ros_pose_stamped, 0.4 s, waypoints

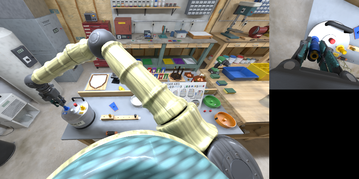R 681 380 277, 1 0 -100, -29 -96 0, 27. Base. Head -20 48. Camera 124 -25 861, 63 -23 -74, -34 -94 0
pose: {position: {x: 0.6810, y: 0.3800, z: 0.2767}, orientation: {x: -0.989, y: 0.145, z: -0.006, w: 0.001}}
gripper: {position: 0.0272}
base: {forward: 0.0000, left: 0.0000, turn_left: 0.000}
head: {pan: -0.348, tilt: 0.839}

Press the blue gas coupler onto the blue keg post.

pose: {position: {x: 0.6822, y: 0.3765, z: 0.2775}, orientation: {x: -0.989, y: 0.145, z: -0.005, w: 0.003}}
gripper: {position: 0.0009}
base: {forward: 0.0000, left: 0.0000, turn_left: 0.001}
head: {pan: -0.346, tilt: 0.838}
